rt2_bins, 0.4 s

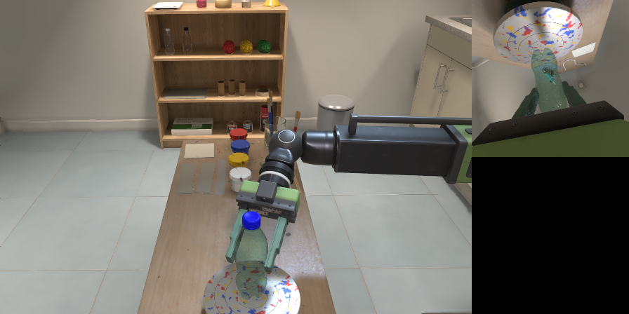R 845 156 158, 31 86 -39, -94 34 0, 58. Camera 860 658 644, 1 -87 -49, -100 0 -1

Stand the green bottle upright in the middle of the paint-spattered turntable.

0 128 128 127 129 128 128 29
